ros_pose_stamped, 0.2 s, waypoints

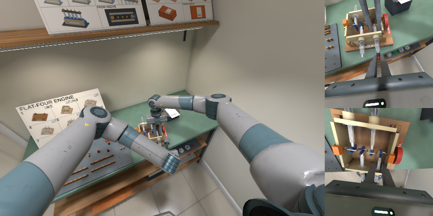R 615 -102 74, -25 1 -97, 0 -100 -1, 21. L 495 -101 65, 60 0 -80, -1 -100 -1, 12. Base. Head -13 43. Camera 139 -20 788, 71 -17 -69, -23 -97 0
right_pose: {position: {x: 0.6146, y: -0.1020, z: 0.0744}, orientation: {x: -0.992, y: 0.001, z: 0.127, w: 0.003}}
right_gripper: {position: 0.0211}
left_pose: {position: {x: 0.4953, y: -0.1006, z: 0.0649}, orientation: {x: -0.949, y: 0.004, z: -0.316, w: 0.002}}
left_gripper: {position: 0.0119}
base: {forward: 0.0000, left: 0.0000, turn_left: 0.000}
head: {pan: -0.230, tilt: 0.751}

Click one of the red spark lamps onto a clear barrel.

right_pose: {position: {x: 0.6089, y: -0.1021, z: 0.0742}, orientation: {x: -0.991, y: 0.000, z: 0.132, w: 0.002}}
left_pose: {position: {x: 0.5040, y: -0.1000, z: 0.0664}, orientation: {x: -0.949, y: 0.004, z: -0.316, w: 0.001}}
left_gripper: {position: 0.0002}
